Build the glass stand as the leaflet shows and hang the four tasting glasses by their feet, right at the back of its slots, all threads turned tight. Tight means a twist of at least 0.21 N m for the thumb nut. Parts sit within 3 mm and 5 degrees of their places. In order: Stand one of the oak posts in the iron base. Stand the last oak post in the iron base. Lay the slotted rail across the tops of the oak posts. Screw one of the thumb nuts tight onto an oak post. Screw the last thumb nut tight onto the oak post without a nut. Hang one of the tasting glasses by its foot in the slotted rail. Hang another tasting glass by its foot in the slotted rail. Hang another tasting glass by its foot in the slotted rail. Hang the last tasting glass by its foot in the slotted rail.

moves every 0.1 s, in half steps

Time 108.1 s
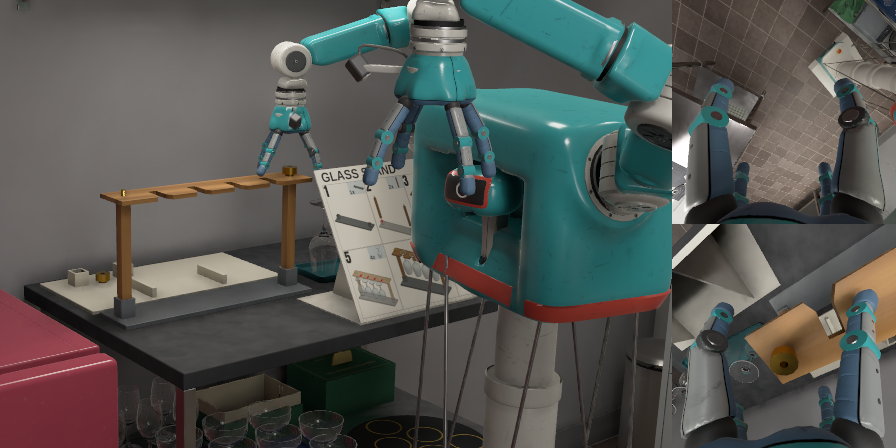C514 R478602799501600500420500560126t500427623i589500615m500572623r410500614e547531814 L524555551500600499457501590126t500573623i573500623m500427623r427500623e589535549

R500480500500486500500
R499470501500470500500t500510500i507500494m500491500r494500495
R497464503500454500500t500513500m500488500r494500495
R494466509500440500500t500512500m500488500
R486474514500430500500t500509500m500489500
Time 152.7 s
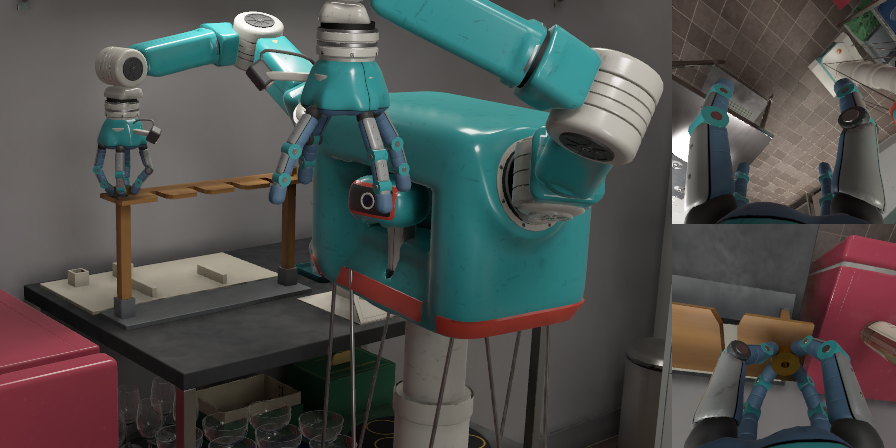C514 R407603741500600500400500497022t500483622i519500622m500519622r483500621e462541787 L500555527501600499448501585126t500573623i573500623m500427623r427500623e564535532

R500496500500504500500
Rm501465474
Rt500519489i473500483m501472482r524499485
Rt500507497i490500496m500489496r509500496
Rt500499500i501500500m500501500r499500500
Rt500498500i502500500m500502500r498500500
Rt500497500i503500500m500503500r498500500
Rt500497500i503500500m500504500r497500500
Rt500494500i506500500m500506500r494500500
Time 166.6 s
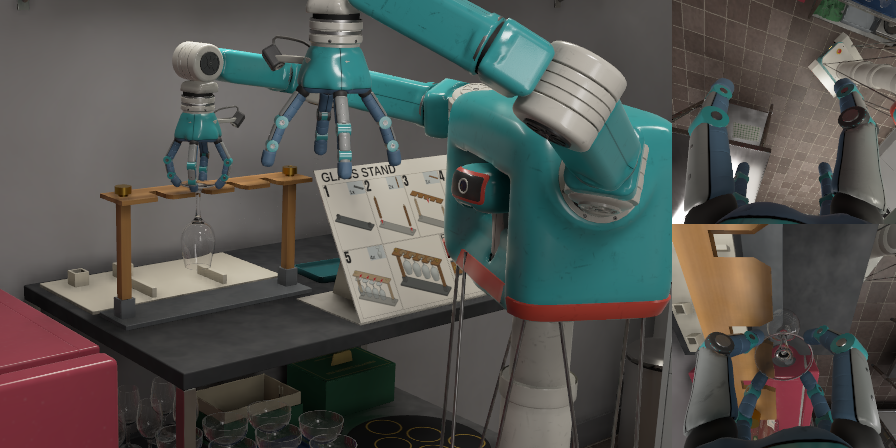C514 R437600749501600500490500401060t500463623i537500623m500537623r463500623e495559791 L498555570500600499482501598126t500573623i573500623m500427623r427500623e560535552

R453496462
R462496469
R473496478
R484496484
R493496492
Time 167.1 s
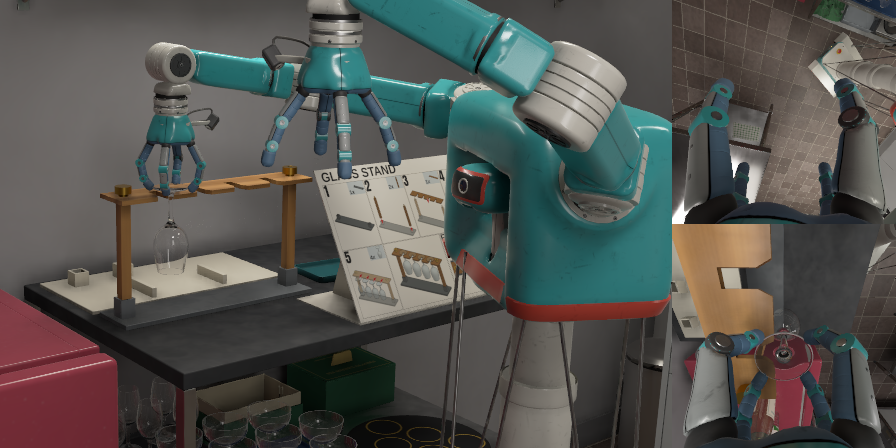C514 R428601742500600500490500401060t500463623i537500623m500537623r463500623e489559777 L498555569500600499482501598126t500573623i573500623m500427623r427500623e560535552

hold
hold
hold
R502496501
hold
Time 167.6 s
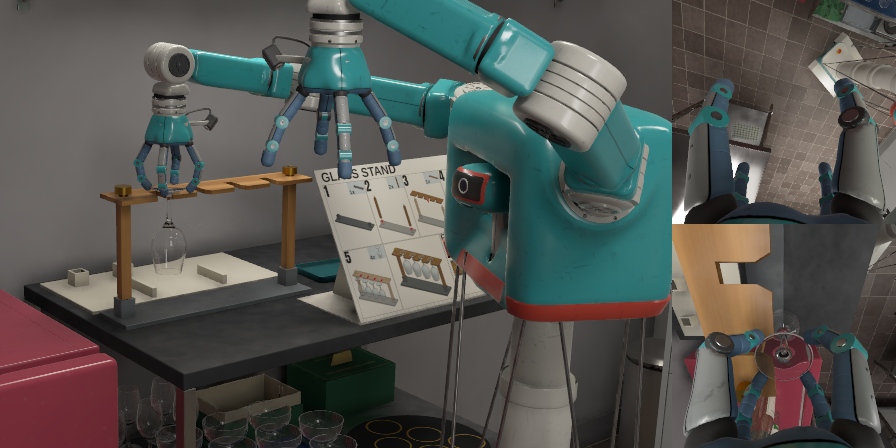C514 R427600741500600500490500401060t500463623i537500623m500537623r463500623e489559777 L498555569500600499482501598126t500573623i573500623m500427623r427500623e560535552

hold
hold
hold
hold
R503494499
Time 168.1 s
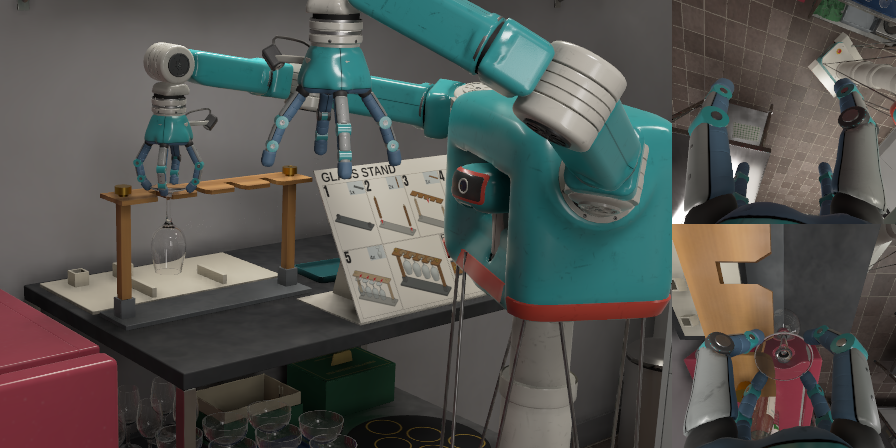C514 R427600741500600500490500401060t500463623i537500623m500537623r463500623e489559777 L498555570500600499482501598126t500573623i573500623m500427623r427500623e560535552

hold
hold
hold
R497498510
R489502519
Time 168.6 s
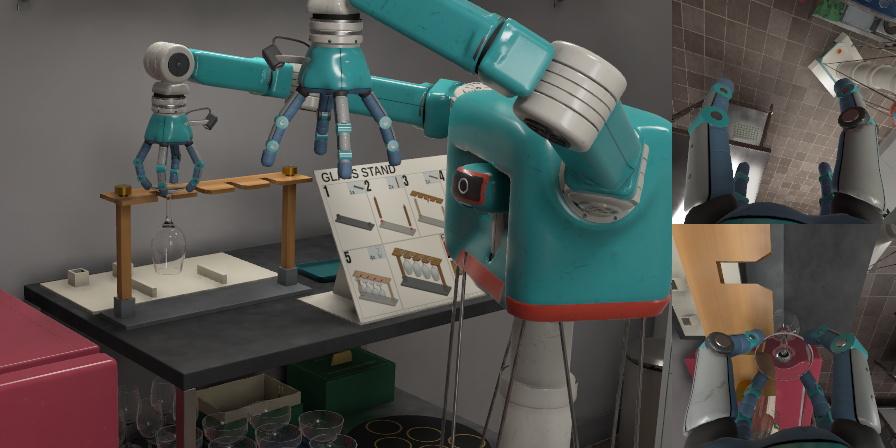C514 R427600741500600500490500401060t500463623i537500623m500537623r463500623e489559777 L498555569500600499482501598126t500573623i573500623m500427623r427500623e560535552

R480502528
R475502532
R475500532
R480500528
R486500520
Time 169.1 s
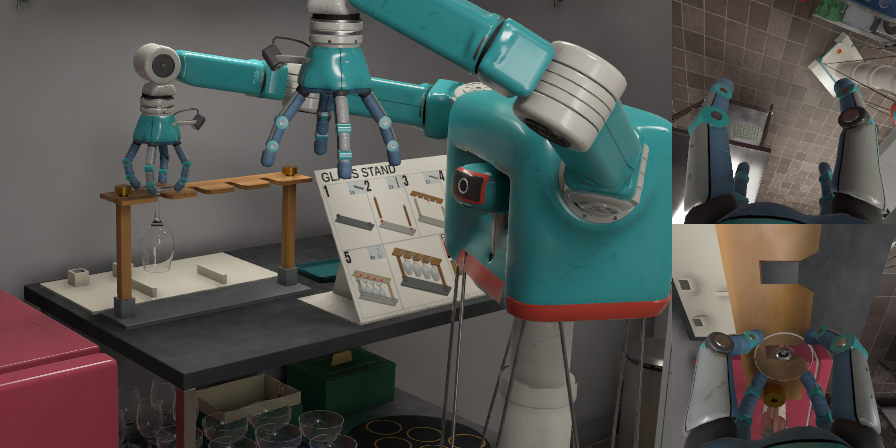C514 R421602749500600499490499401060t500463623i537500623m500537623r463500623e488559774 L498555569500600499482501598126t500573623i573500623m500427623r427500623e560535552

R492500514
R496498507
hold
hold
R503496502
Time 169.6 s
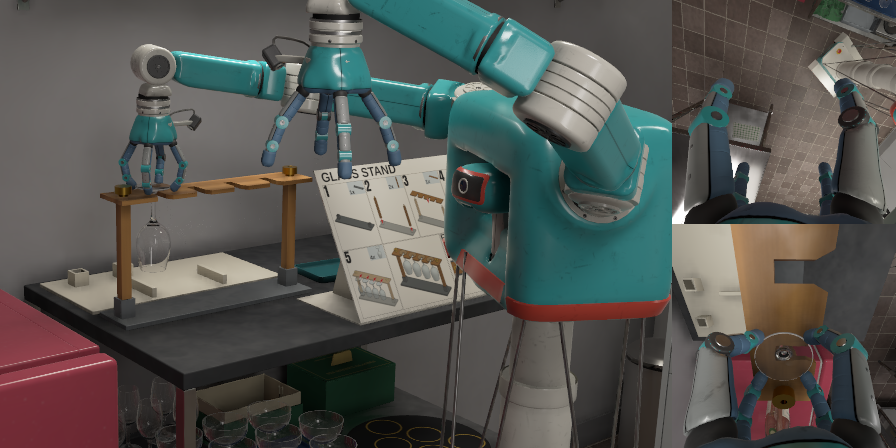C514 R419602751500600500490500401060t500463623i537500623m500537623r463500623e488559772 L498555569500600499482501598126t500573623i573500623m500427623r427500623e560535552

hold
Rt500502500i496501499m499496499r504501499
Rt500501500i499500500m500499500r501500500
Rt500499500i501500500m500501500r499500500
Rt500498500i502500500m500502500r498500500
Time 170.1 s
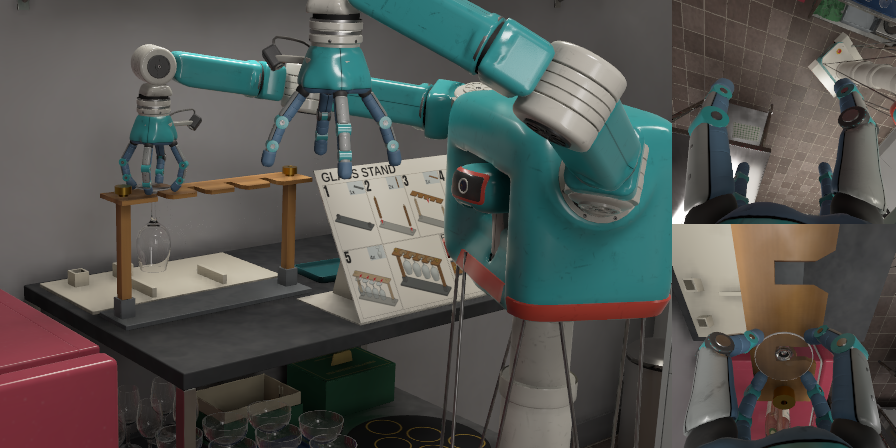C514 R419602751500600500490500401061t500463623i537500623m500538623r462500623e488559773 L498555569500600499481501598126t500573623i573500623m500427623r427500623e560535552

Rt500496500i503500500m500503500r497500500
Rt500495500i505500500m500505500r495500500
Ri505500500
hold
hold
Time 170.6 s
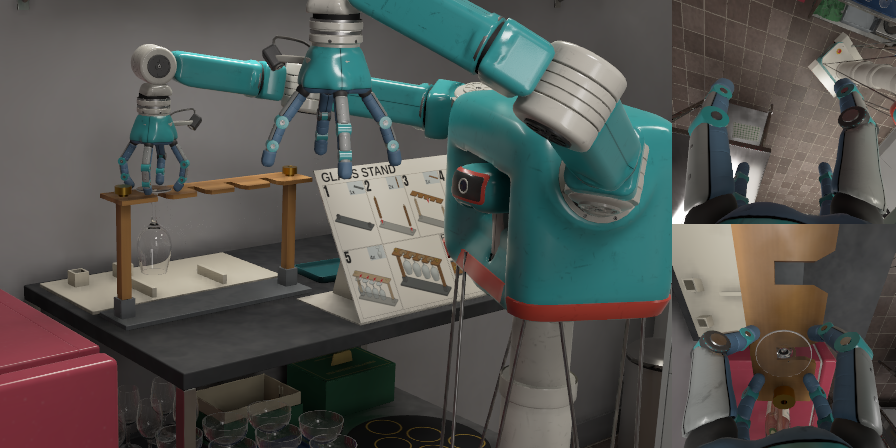C514 R419602751500600500490500401071t500457623i542500623m500542623r458500623e488559773 L498555569500600499482501598126t500573623i573500623m500427623r427500623e560535552

hold
hold
hold
hold
hold
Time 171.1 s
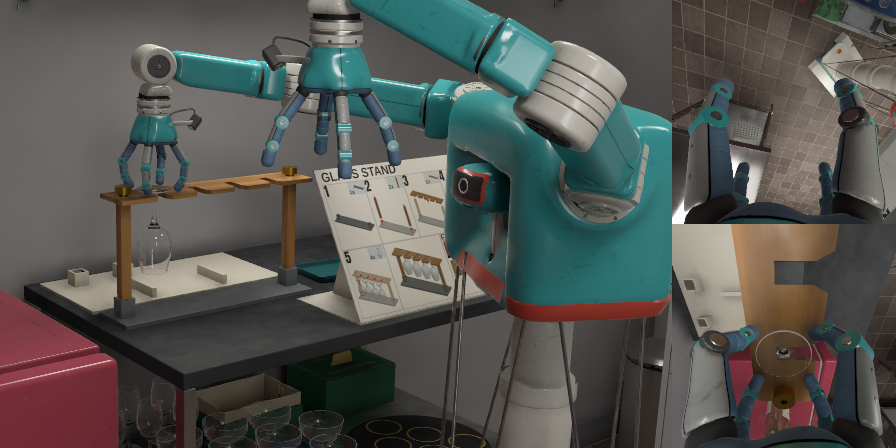C514 R419602751500600500490500401072t500457623i543500623m500543623r457500623e488559773 L498555569500600499482501598126t500573623i573500623m500427623r427500623e560535552

hold
hold
hold
R503480499
R503464502500502500500
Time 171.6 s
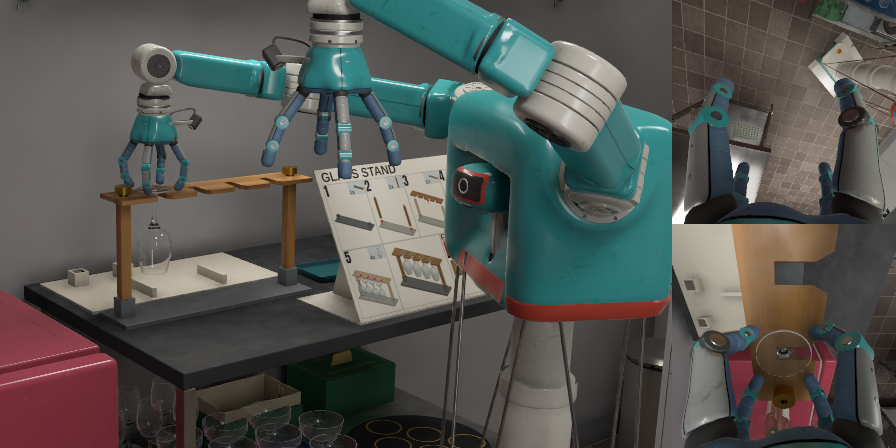C514 R419602751500600500490500401072t500457623i543500623m500543623r457500623e488559772 L498555569500600499481501598126t500573623i573500623m500427623r427500623e560535552

R511462509
R523470520e513482537
R545482539
R564492554
R583496569
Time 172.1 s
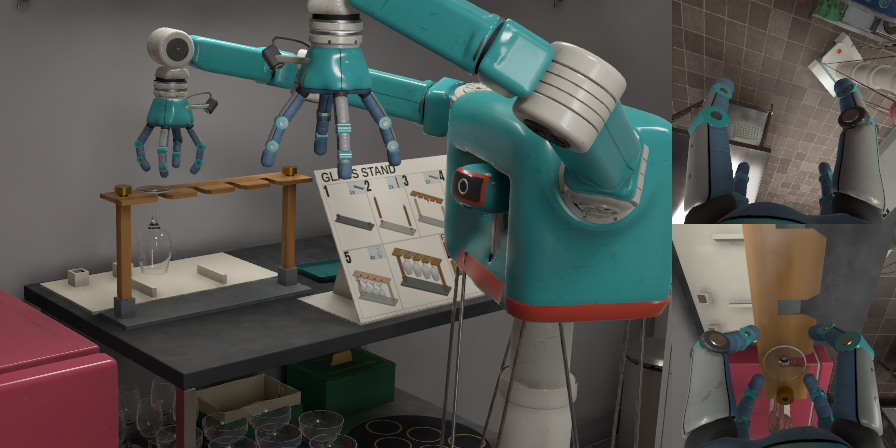C514 R428595758500600500489500401072t500457623i543500623m500543623r457500623e493556786 L498555569500600499481501598126t500573623i573500623m500427623r427500623e560535552

R593496580
R598494583
R598494583e591482595
R598496583
R598496583
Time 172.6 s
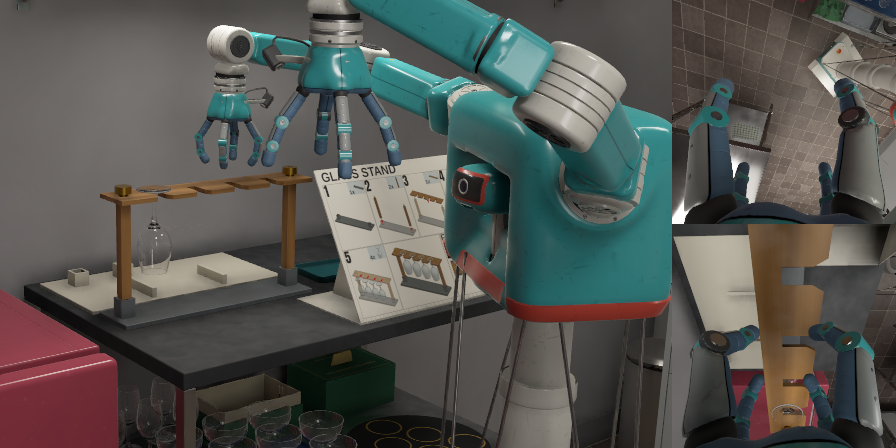C514 R450594778499600500489500401072t500457623i543500623m500543623r457500623e516553814 L498555570500600499482501598126t500573623i573500623m500427623r427500623e560535552

R598494583499500497500
R598494583
R598496583
R597494584
R595494583
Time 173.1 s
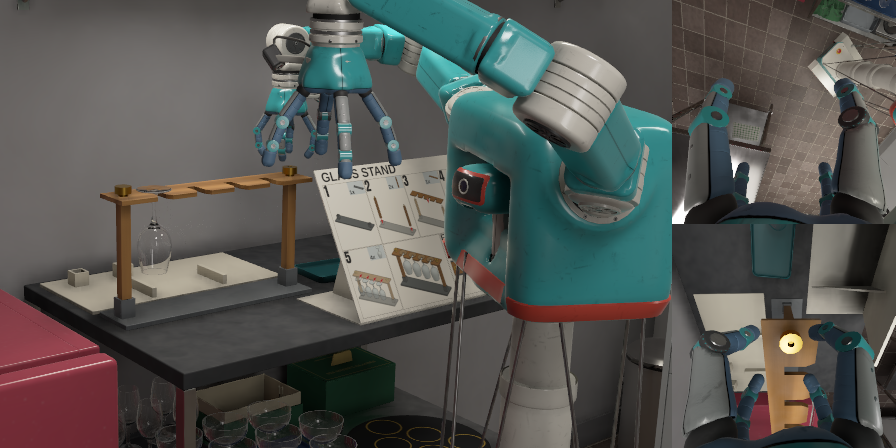C514 R476594801500600500489500401072t500457623i543500623m500543623r457500623e548544826 L498555570500600499481501598126t500573623i573500623m500427623r427500623e560535552

R595494583
R595494583
R595496583e603474484
R589498578
R582500571
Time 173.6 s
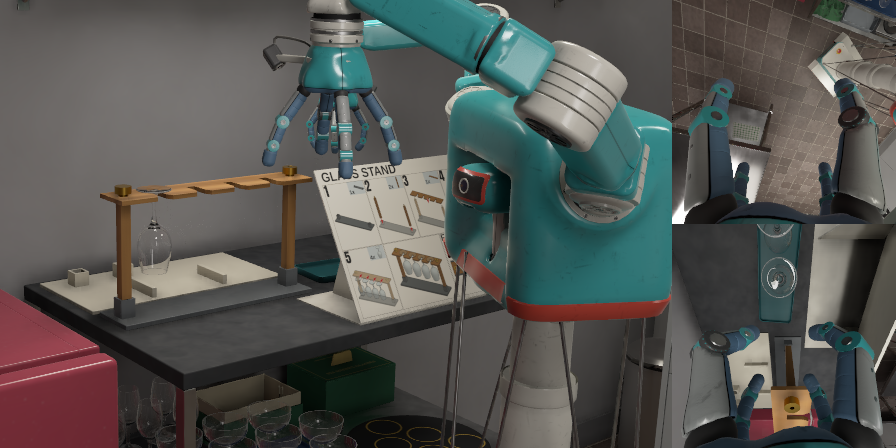C514 R504593825500600500489500401072t500457623i543500623m500543623r457500623e577535823 L498555570500600499482501598126t500573623i573500623m500427623r427500623e560535552

R568512559
R554528547
R539550533500500500500
R525566521
R511568509
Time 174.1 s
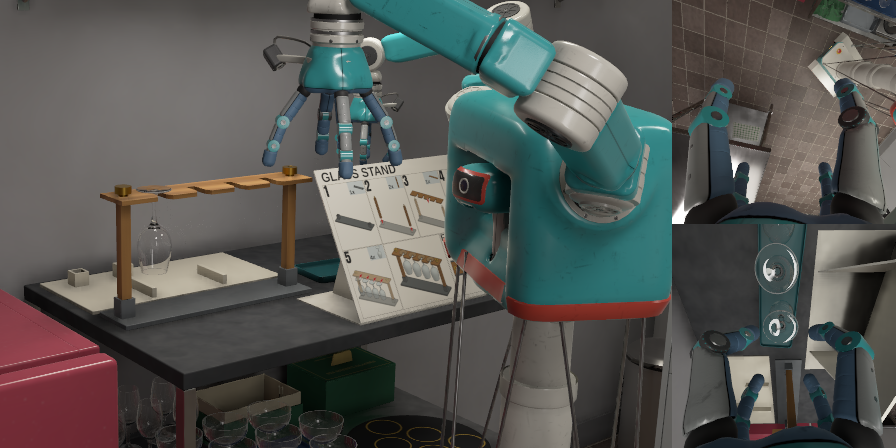C514 R518604836500600500489500401072t500457623i543500623m500543623r457500623e586534820 L498555570500600499481501598126t500573623i573500623m500427623r427500623e560535552

R503560502
R502544501
R500530500
R500516500
hold
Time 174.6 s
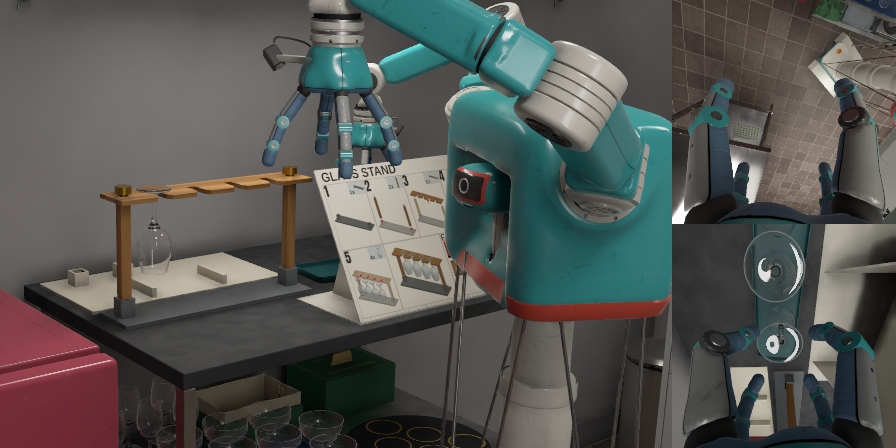C514 R518615837500600500489500401072t500457623i543500623m500543623r457500623e583535821 L498555570500600499481501598126t500573623i573500623m500427623r427500623e560535552

hold
hold
hold
hold
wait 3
R498510503
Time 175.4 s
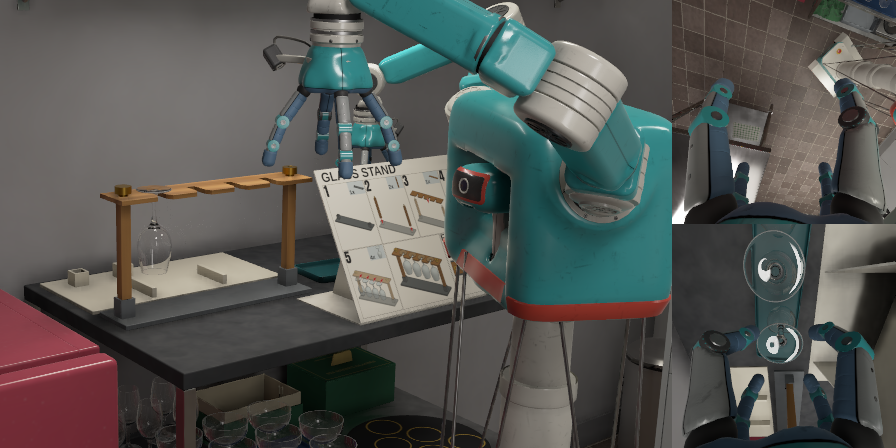C514 R518615837500600500489500401072t500457623i543500623m500543623r457500623e583534821 L498555569500600499481501598126t500573623i573500623m500427623r427500623e560535552

R494520506
R494528506
R496530503
R500526500
R500518500
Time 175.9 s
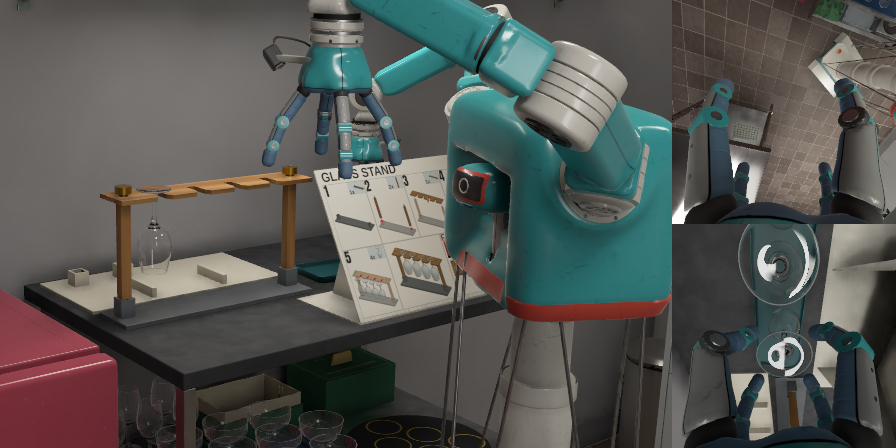C514 R516623838500600500489500401072t500457623i543500623m500543623r457500623e579536823 L498555570500600499481501598126t500573623i573500623m500427623r427500623e560535552

R502508501
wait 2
Rt500504500i496500500m500496500r504500500
Rt500511500i489500500m500489500r511500500
Rt500504500i494500500m500495500r506500500
Rt500502500i498500500r502500500
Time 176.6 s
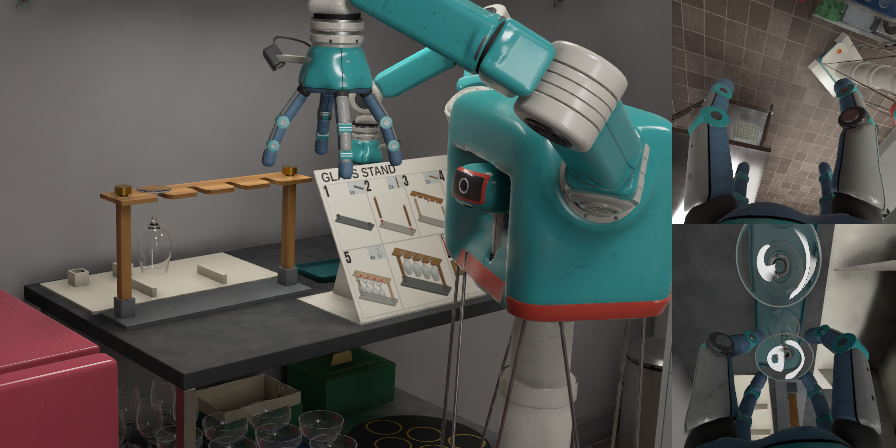C514 R516624838500600500489500401061t500463623i537500623m500538623r463500623e579536823 L498555570500600499481501598126t500573623i573500623m500427623r427500623e560535552

Rt500502500i498500500m500497500r502500500
Rt500504499i494500499m500494499r505500499
Ri494500499
Rr505500499
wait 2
R500484500498500499500
R499468497
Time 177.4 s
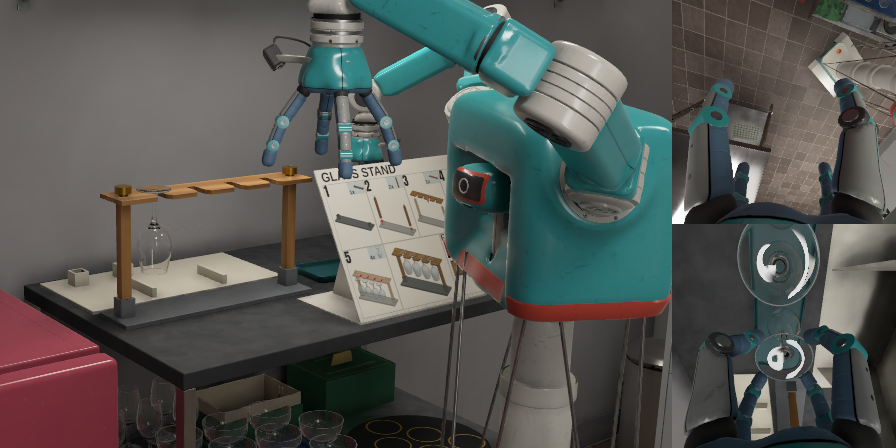C514 R516622838500600500489500401060t500463623i537500623m500537623r463500623e579536823 L498555570500600499481501598126t500573623i573500623m500427623r427500623e560535552

R492456491
R484448480
R474444469e499504502
R467444461
R468446450
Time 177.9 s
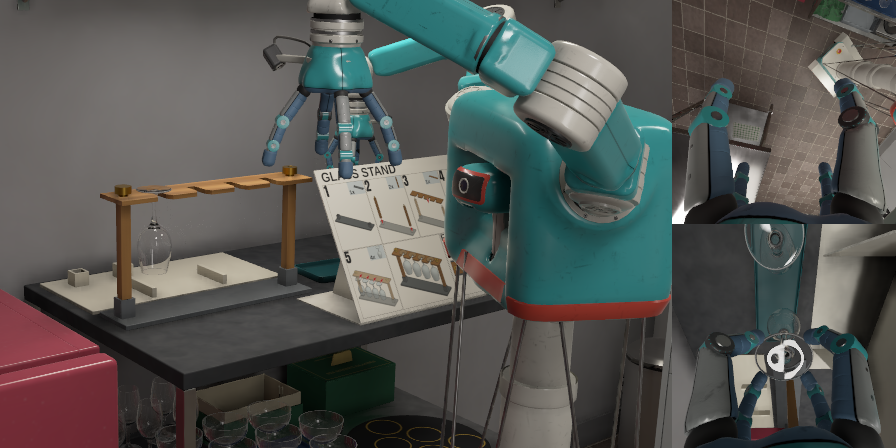C514 R510608830500600500489500401060t500463623i537500623m500537623r463500623e580536823 L498555570500600499481501598126t500573623i573500623m500427623r427500623e560535552

R476450441
R486456435
R493462432
R495464428
R493468427
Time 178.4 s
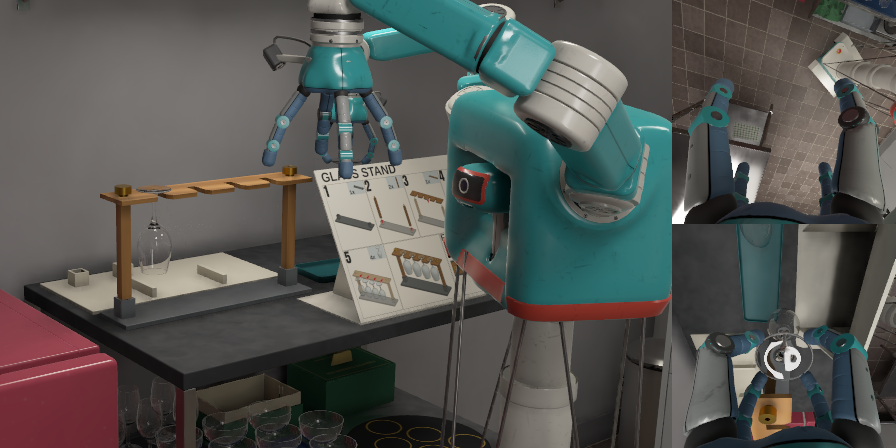C514 R507598812500600500489500401060t500463623i537500623m500537623r463500623e578535823 L498555570500600499481501598126t500573623i573500623m500427623r427500623e560535552

R483472428
R472478431
R460486436
R451492440
R444496445500500500500
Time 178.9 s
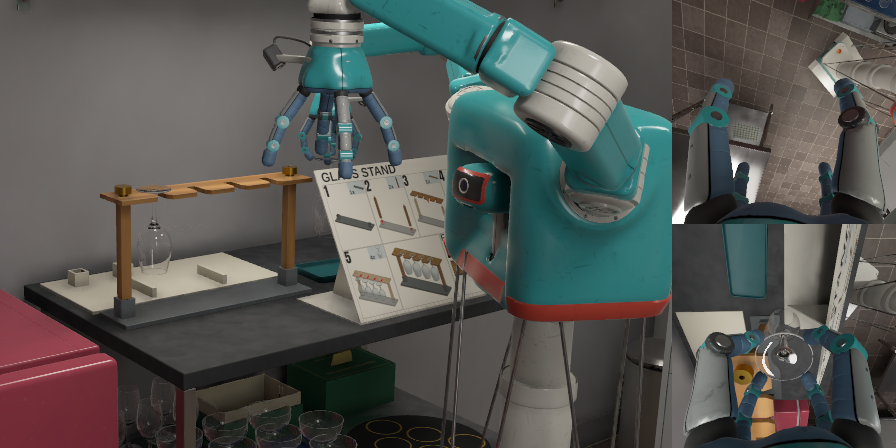C514 R496594794500600499489500401060t500463623i537500623m500537623r463500623e564538826 L498555570500600499481501598126t500573623i573500623m500427623r427500623e560535552

R440498448
R439498450
R439498450
R438502451
R440508452
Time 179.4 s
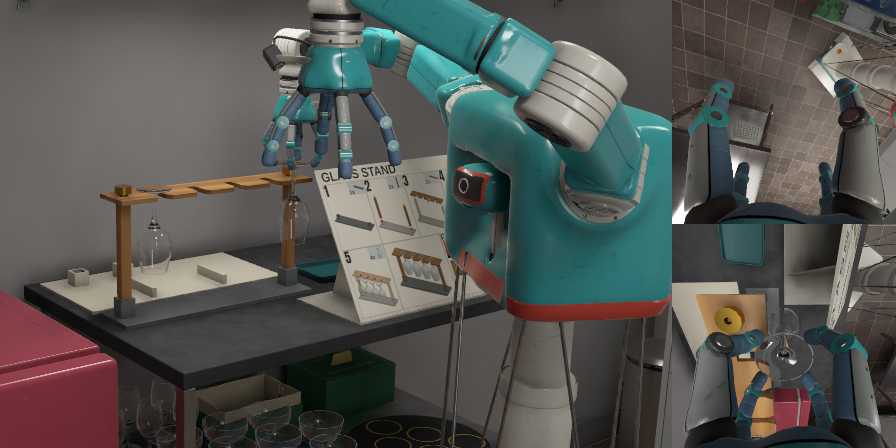C514 R479595780501600499489499401060t500463623i537500623m500537623r463500623e539546825 L498555570500600499481501598126t500573623i573500623m500427623r427500623e560535552

R440512452
R439514454e425522469
R439514454
R439512454
R440508452
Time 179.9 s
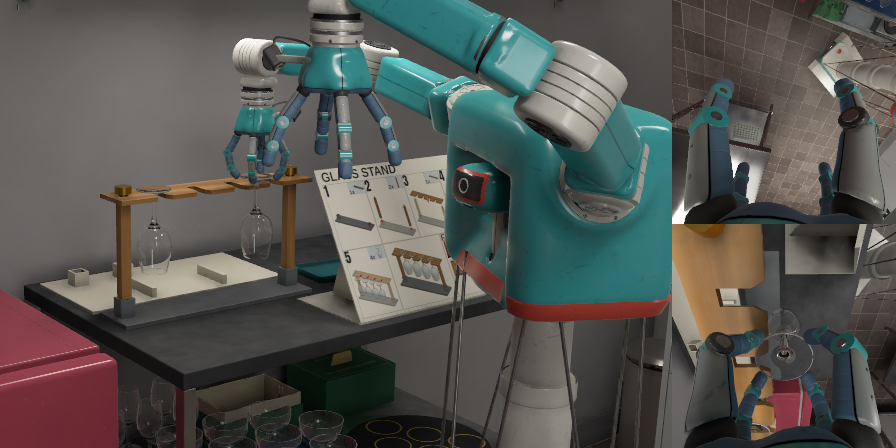C514 R464599769501600499489499401060t500463623i537500623m500537623r463500623e518553816 L498555569500600499481501598126t500573623i573500623m500427623r427500623e560535552

R440502452502500501500
R443498454
R447498456
R453498462
R463498468
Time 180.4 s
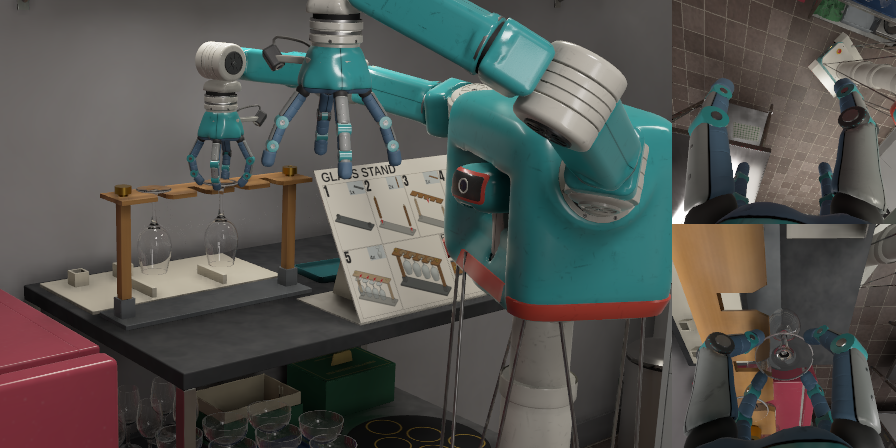C514 R447600756501600500489500401060t500463623i537500623m500537623r463500623e503557803 L498555569500600499481501598126t500573623i573500623m500427623r427500623e560535552

R473496478
R483496486
R492498493
hold
hold
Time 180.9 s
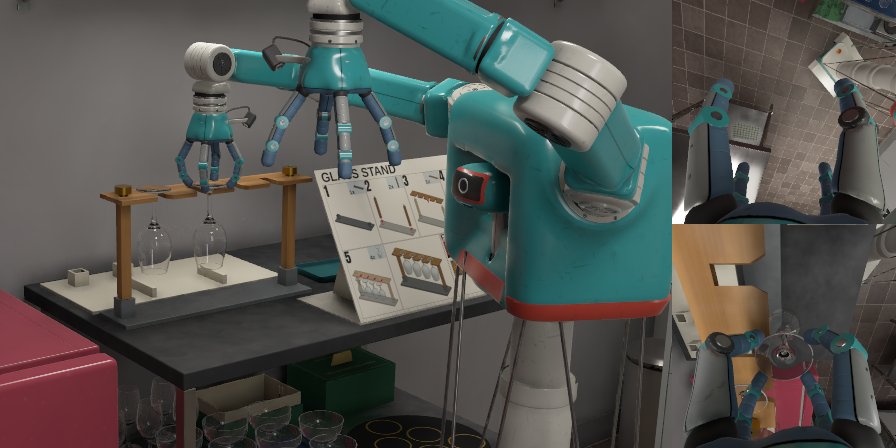C514 R444601753501600500489500401060t500463623i537500623m500537623r463500623e499558798 L498555569500600499481501598126t500573623i573500623m500427623r427500623e560535552

hold
hold
hold
hold
hold
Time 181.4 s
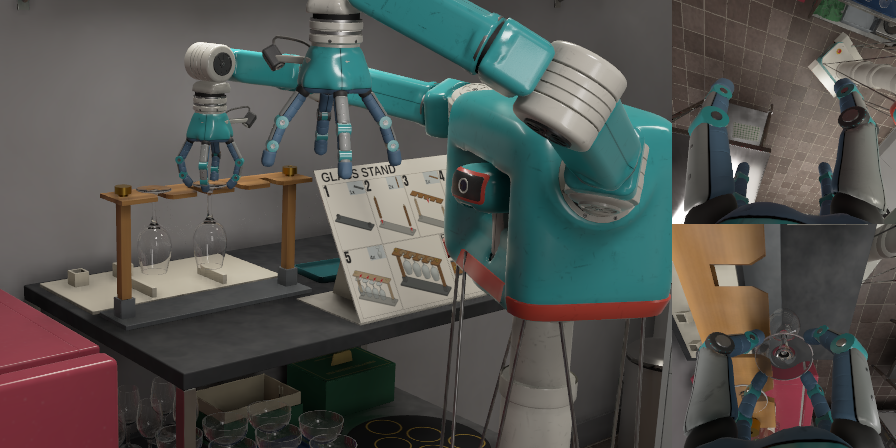C514 R444601753501600500489500401060t500463623i537500623m500537623r463500623e499558798 L498555569500600499481501598126t500573623i573500623m500427623r427500623e560535552

R504496500
hold
hold
hold
R493496508
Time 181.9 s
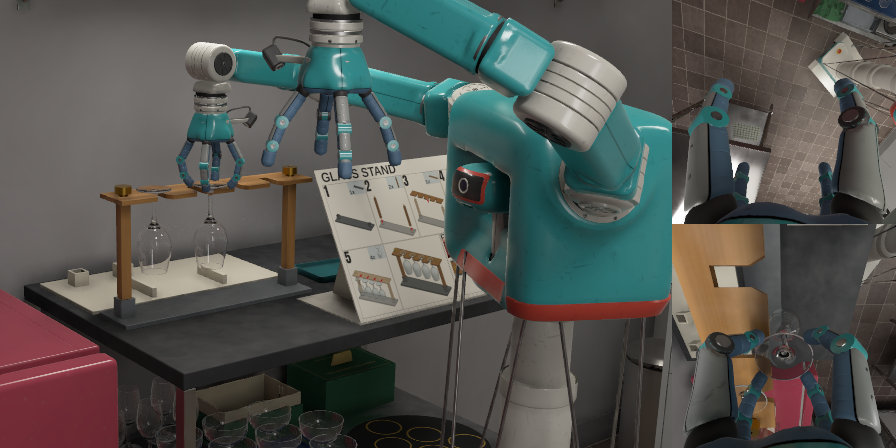C514 R444601753501600500489500401060t500463623i537500623m500537623r463500623e500558798 L498555569500600499482501598126t500573623i573500623m500427623r427500623e560535552

R485498519
R477498528
R473500535
R473502535
R478502531
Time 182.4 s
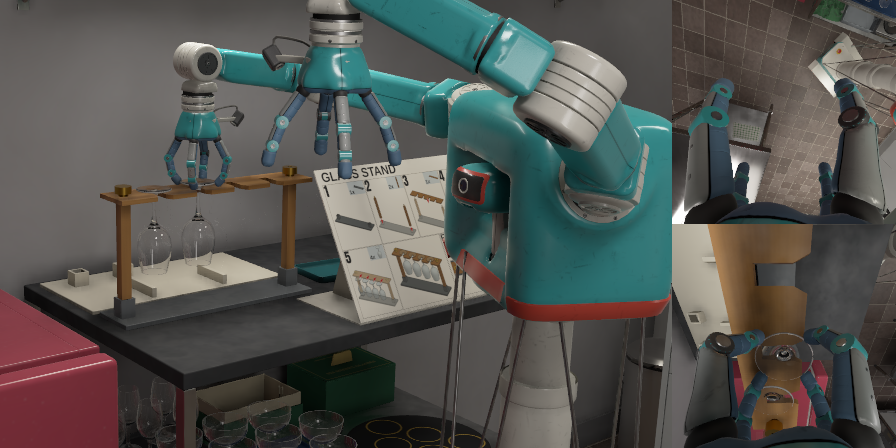C514 R437602762501600499489500401060t500463623i537500623m500537623r463500623e499559797 L498555570500600499482501598126t500573623i573500623m500427623r427500623e560535552

R486500522
R489500515
R496500507
hold
hold
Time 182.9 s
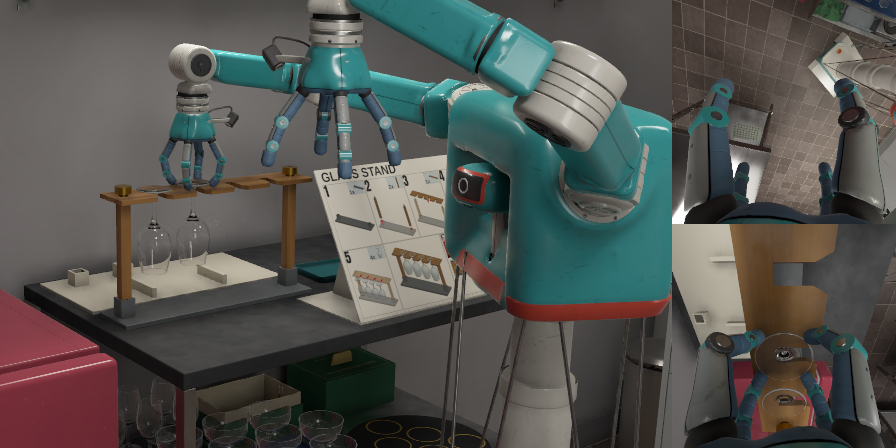C514 R435602764501600500489500401060t500463623i537500623m500537623r463500623e499560797 L498555569500600499481501598126t500573623i573500623m500427623r427500623e560535552

hold
Rt500501500i498500500m499497500r503500500
R502496501t500500499i499500500m500499500r501500500
Rt500498500i502500500m500502500r498500500
Rt500497500i503500500m500503500r497500500
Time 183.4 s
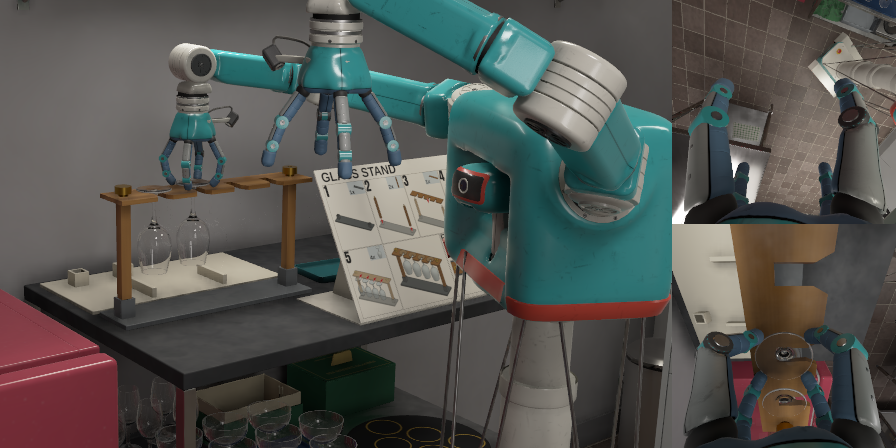C514 R435602764501600500489500401063t500462622i538500623m500538623r462500623e499559797 L498555569500600499481501598126t500573623i573500623m500427623r427500623e560535552

Rt500496501i504500500m500504500r496500500
Rt500496500i505500500m500505500r496500500
Rt500497500
Rt500498500m500502500r498500500
hold
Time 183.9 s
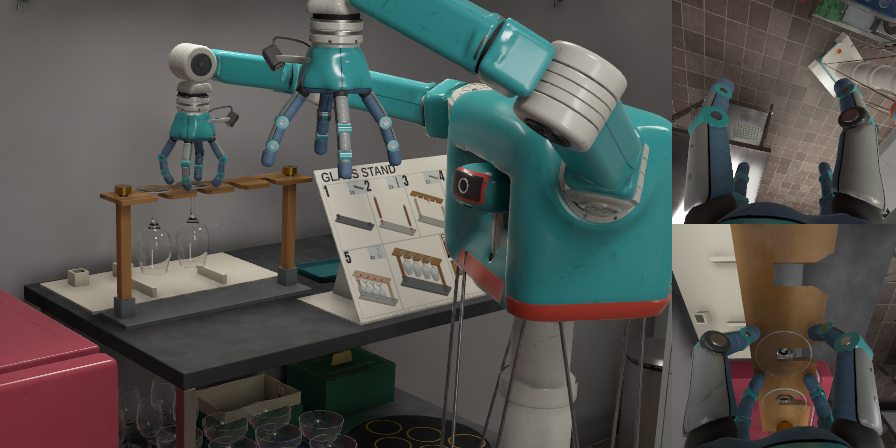C514 R435602764501600500489500401072t500458623i542500623m500543623r458500623e499559797 L498555569500600499482501598126t500573623i573500623m500427623r427500623e560535552

Rr499500500
hold
hold
Re503484499
Re506474501
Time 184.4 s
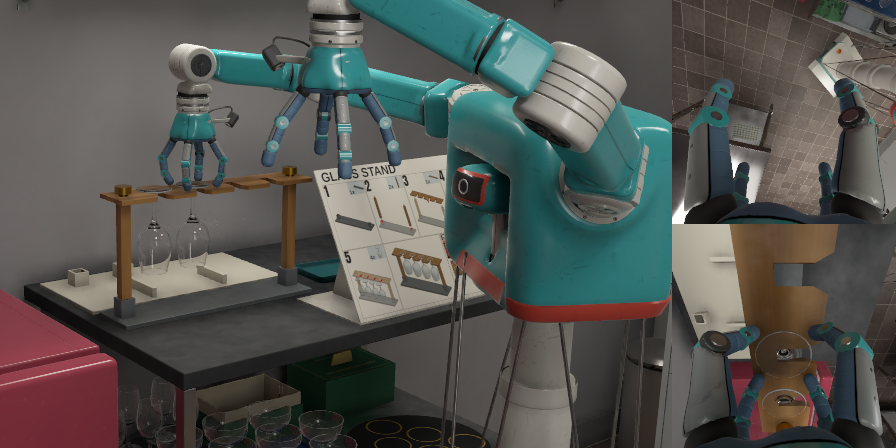C514 R435602764501600500489500401072t500457623i543500623m500543623r457500623e499558797 L498555570500600499481501598126t500573623i573500623m500427623r427500623e560535552

Re505466498
Re505468498
Re505468496
Re505472496
Re504472493
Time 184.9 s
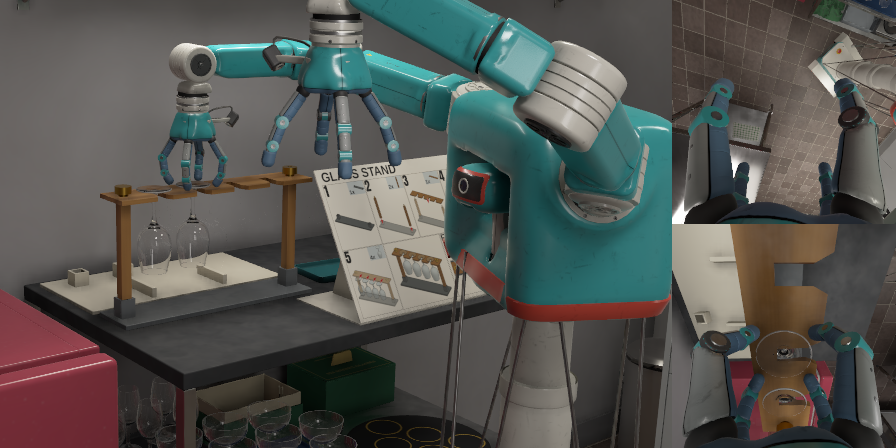C514 R435602764500600500489500401072t500457623i543500623m500543623r457500623e500550796 L498555569500600499481501598126t500573623i573500623m500427623r427500623e560535552

Re504472493
hold
R502498501
hold
hold
hold
